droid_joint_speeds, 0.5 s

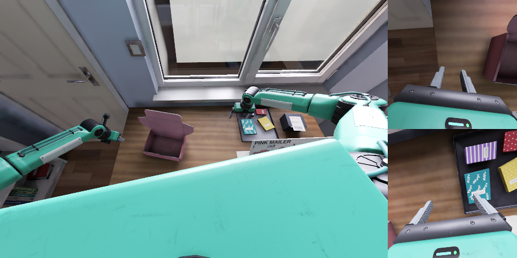R joints 54 57 -87 86 68 -60 47, 562 -411 127, 6 -1 -100, -21 -98 0, 104. L joints 48 56 -81 92 60 -54 17, 558 352 123, 18 -9 -98, -42 -91 0, 40. Torso joints 850. Base. Head -12 60. Camera 121 -14 864, 48 -10 -87, -21 -98 0

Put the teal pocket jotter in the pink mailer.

[-0.17, 0.11, -0.04, -0.33, 0.18, 0.36, -0.52, 0.06, 0.00, 0.00, 0.00, -0.01, 0.00, 0.00, -0.01, 0.63, 0.001, 0.000, 0.000, 0.000, 0.00, 0.00]
